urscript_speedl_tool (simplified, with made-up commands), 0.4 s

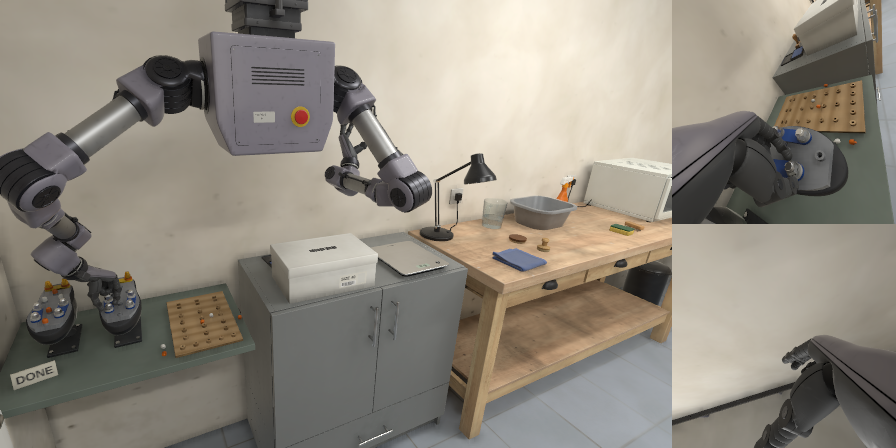R 103 149 1405, 64 -68 35, -73 -41 55, 96, tips 15 -12 123, 26 105 124, 5 106 125, -16 106 122, -40 102 103. L -648 623 976, 0 100 -1, -35 -1 -94, 12, tips 15 -28 124, 22 -65 126, 5 -43 74, -11 -40 66, -27 -37 59. Base. Camera 813, 1 34 94, 100 -3 0

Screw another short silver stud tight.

right: speedl(in_tool([0.000, 0.000, 0.000, 0.00, 0.00, 0.00]), a=5)
right: rq_move(0)
right: set_thumb([0.000, 0.000, 0.000])
right: set_index([0.000, 0.000, 0.000])
right: set_middle([0.000, 0.000, 0.000])
right: set_ring([0.000, 0.000, 0.000])
right: set_little([0.000, 0.000, 0.000])
left: speedl(in_tool([-0.004, 0.004, -0.001, 0.02, -0.01, -1.18]), a=5)
left: rq_move(223)
left: set_thumb([0.000, 0.000, 0.000])
left: set_index([0.000, 0.000, 0.000])
left: set_middle([0.000, 0.000, 0.000])
left: set_ring([0.000, 0.000, 0.000])
left: set_little([0.000, 0.000, 0.000])
set_base([0.000, 0.000, 0.000])
